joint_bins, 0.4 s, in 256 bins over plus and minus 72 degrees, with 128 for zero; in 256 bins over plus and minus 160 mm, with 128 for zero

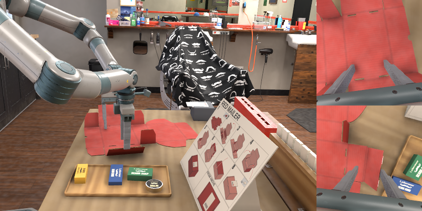R joints 49 39 -72 95 60 -82 53, 566 -227 68, 0 5 -100, 0 -100 -5, 73. L joints 69 26 -111 86 77 -46 -24, 567 69 17, 0 -27 -96, -100 -1 0, 95. Torso joints 865. Base. Camera 397 -1377 594, 24 92 -31, 97 -24 3

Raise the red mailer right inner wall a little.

124 132 127 121 128 137 119 140 128 128 128 128 128 128 128 190 128 128 128 128
